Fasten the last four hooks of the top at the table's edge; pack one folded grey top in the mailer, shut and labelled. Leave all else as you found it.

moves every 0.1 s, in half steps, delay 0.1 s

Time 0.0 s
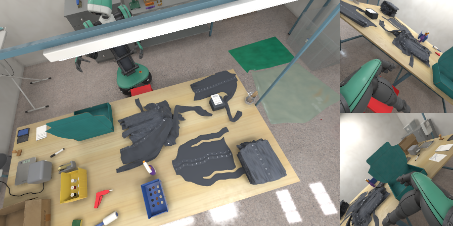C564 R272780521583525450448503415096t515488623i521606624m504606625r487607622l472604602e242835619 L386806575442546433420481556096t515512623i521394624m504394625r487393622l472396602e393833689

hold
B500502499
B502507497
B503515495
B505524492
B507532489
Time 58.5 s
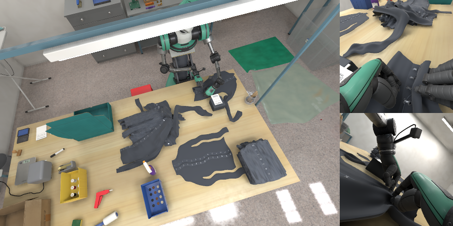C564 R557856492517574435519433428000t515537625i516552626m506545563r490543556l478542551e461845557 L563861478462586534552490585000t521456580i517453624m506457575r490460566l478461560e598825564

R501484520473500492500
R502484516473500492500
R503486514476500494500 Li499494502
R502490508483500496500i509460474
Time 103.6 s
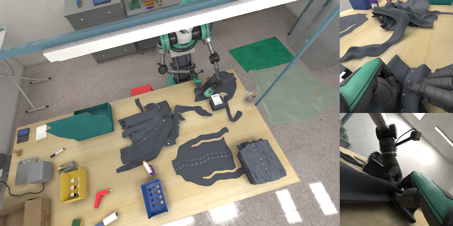C564 R555858488521568430519427435000t515551622i515567625m507545563r490543556l478542551e456842552 L559861475462586534553490584000t521456580i517454624m506457575r490460566l478461560e595823561

Li499495502
hold
hold
Li499495502
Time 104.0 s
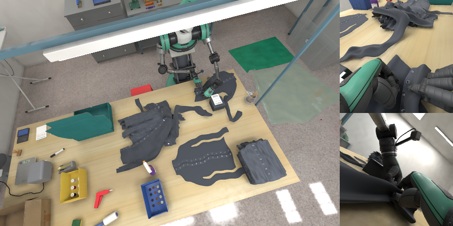C564 R555858488521568430519427435000t515551622i515567625m507545563r490543556l478542551e456842552 L559861475462586534553490584000t521456580i517453624m506457575r490460566l478461560e595823561

hold
hold
Li499494502
hold
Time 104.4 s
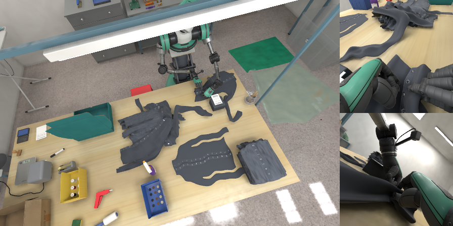C564 R555858488521568430519427435000t515551622i515567625m507545563r490543556l478542551e456842552 L559861475462586534553490584000t521456580i517453624m506457575r490460566l478461560e595823561

hold
R500506500
R500512500502500500500
R500516502504500501500
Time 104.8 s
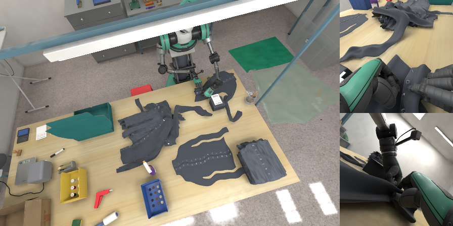C564 R555858488521568430519427435000t515551622i515567625m507545563r490543556l478542551e456842552 L559861475462586534553490584000t521456580i517453624m506457575r490460566l478461560e595823561

R499514502507500502500
hold
R500504500 Li498494502
hold
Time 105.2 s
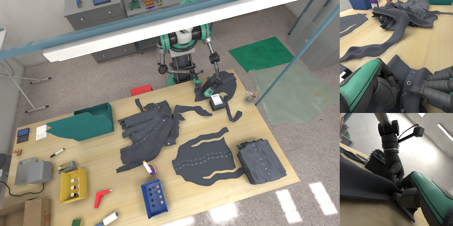C564 R555861488520570432520429433000t515551622i515567625m507545563r490543556l478542551e456843553 L559861475462586534553490584000t521456580i517453624m506457575r490460566l478461560e595823561

hold
R500500500 Li498493502
R500500498502500501500
R501502494507498502500
R502502491514496505500
R502502493520498507500
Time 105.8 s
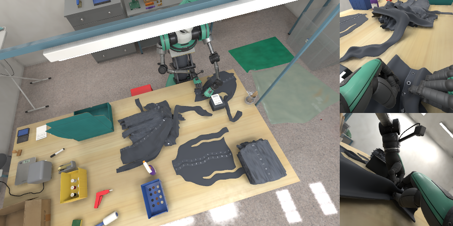C564 R555861488520573434521431431000t515551622i515567625m507545563r490543556l478542551e456843553 L559861475462586534553490584000t521456580i517452624m506457575r490460566l478461560e595823561

R501500498520498505500e503494487
R500500500513500503500
hold
hold
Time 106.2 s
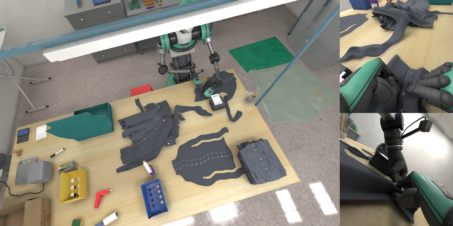C564 R555861488518580443524440424000t515551622i515567625m507545563r490543556l478542551e456842551 L559861475462586534553490584000t521456580i517452624m506457575r490460566l478461560e595823561

hold
L492494500500506500500
L483484498500512500500
L466482496500520500500
L457488494500526500500i499500500
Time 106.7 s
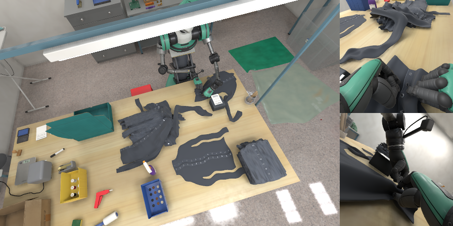C564 R555861488518580443524440424000t515551622i515567625m507545563r490543556l478542551e456842551 L557860475463586535556490582000t521456580i516447626m506457575r490460566l478461560e594822560

L451492493500530500500i501505499
L455494492500530500500i501506498
L470496495500520500500
hold
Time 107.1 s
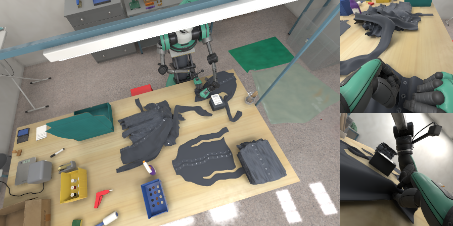C564 R555861488518580443524440424000t515551622i515567625m507545563r490543556l478542551e456842551 L549858474470586542570490570000t521456580i517450625m506457575r490460566l478461560e587815552

Li500501500
Li500502500
Li500501500
Li500499500
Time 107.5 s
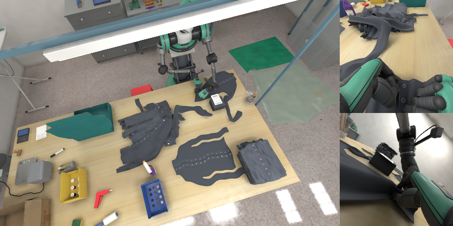C564 R555861488518580443524440424000t515551622i515567625m507545563r490543556l478542551e456842551 L548858474472586543573490568000t521456580i517453624m506457575r490460566l478461560e585813551

L499500502i500499500
L498500509
L496504517
L496510515
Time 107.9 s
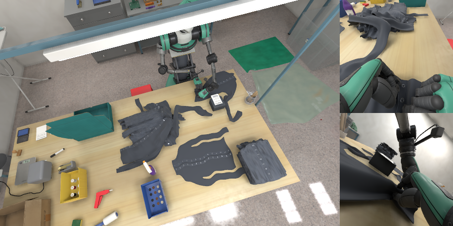C564 R555861488518580443524440424000t515551622i515567625m507545563r490543556l478542551e456842551 L547858475472586542573490568000t521456580i518454624m506457575r490460566l478461560e586814551

L498516511i500498501
L501516504
L502516501
L500514500
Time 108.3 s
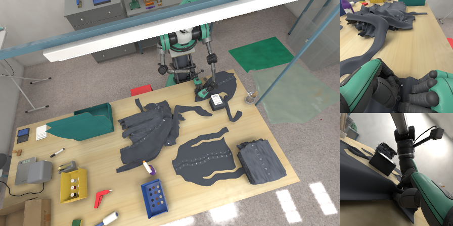C564 R555861488518580443524440424000t515551622i515567625m507545563r490543556l478542551e456842551 L547861477472586542573490568000t521456580i518454624m506457575r490460566l478461560e587817554

L500514502i499498501
L501514504
R501502498 L500512508i499496501
L500512508501500498500i499497501
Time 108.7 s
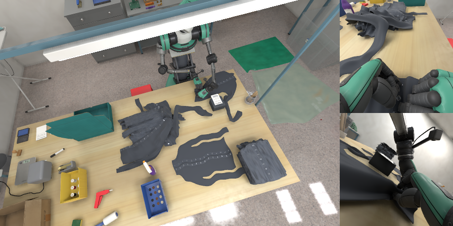C564 R555861488518580443524440424000t515551622i515567625m507545563r490543556l478542551e456842551 L547861477471586542573491568000t521456580i518455624m506457575r490460566l478461560e586817554

hold
Li499496501
Li499495502
hold
L503506503
L502496501
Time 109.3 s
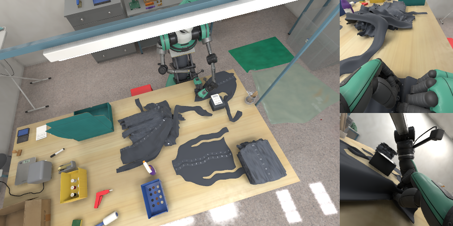C564 R555861488518580443524440424000t515551622i515567625m507545563r490543556l478542551e456842551 L547861477472586542573490568000t521456580i518455624m506457575r490460566l478461560e587818554

L507488496502502500500i499494502
L514484490500506500500i499494502
L519484487500508500500i499495501
L524490490500512500500i500501500
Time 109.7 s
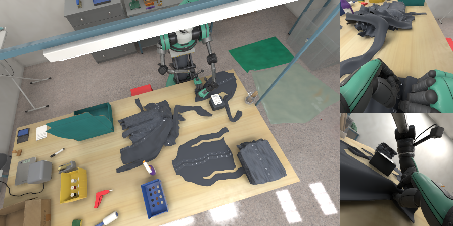C564 R555861488518580443524440424000t515551622i515567625m507545563r490543556l478542551e456842551 L548859477473586543574490567000t521456580i517450625m506457575r490460566l478461560e587816553

L527496493500514500500i500503499
L528498497500516500500
L522500499500514500500i500501500
L511498502
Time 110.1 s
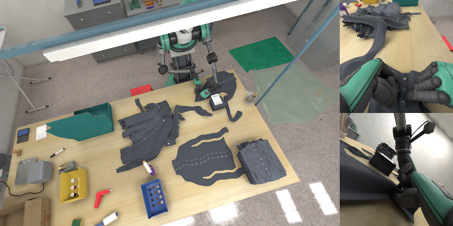C564 R555861488518580443524440424000t515551622i515567625m507545563r490543556l478542551e456842551 L554858475477586546579490560000t521456580i517452625m506457575r490460566l478461560e585808548

hold
hold
hold
L501510498
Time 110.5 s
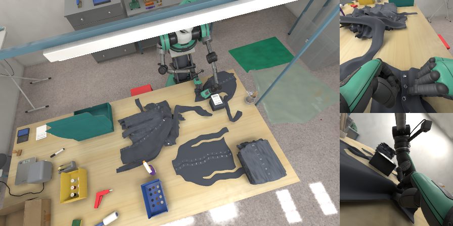C564 R555861488518580443524440424000t515551622i515567625m507545563r490543556l478542551e456842551 L555858475478586546582490557000t521456580i517453624m506457575r490460566l478461560e584805547

L501518496
L499522496
L500518498
R502500500498504499500
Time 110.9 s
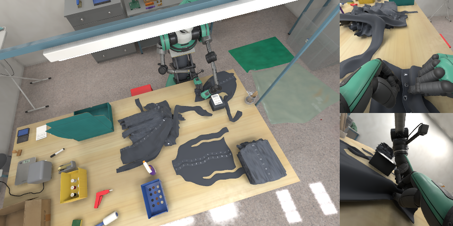C564 R555861488518580443524440424000t515551622i515567625m507545563r490543556l478542551e456842551 L555861475478586547582490557000t521456580i517453624m506457575r490460566l478461560e581802545

R503500497494508499500 L502506500500500498500
R503500495493510498500
R503500495493508498500 L502506501
R501500498496506499500 Li499497501
